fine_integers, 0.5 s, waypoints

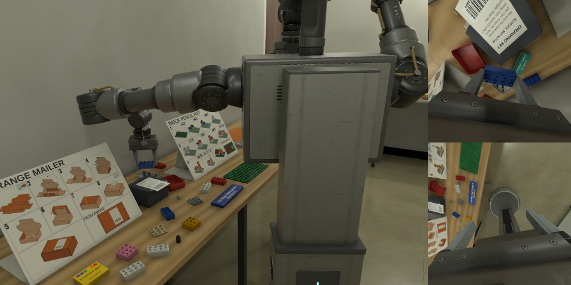R 317 6 485, 0 0 -100, 0 -100 0, 110. L 402 568 131, 16 2 -99, -9 100 0, 62. Base. Camera -822 207 633, 95 6 -32, 5 -100 -3
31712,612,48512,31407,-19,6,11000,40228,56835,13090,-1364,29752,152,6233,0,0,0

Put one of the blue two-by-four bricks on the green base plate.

31722,592,48504,31415,-17,2,11000,44090,43344,14205,7520,28847,-618,5234,-6,0,0
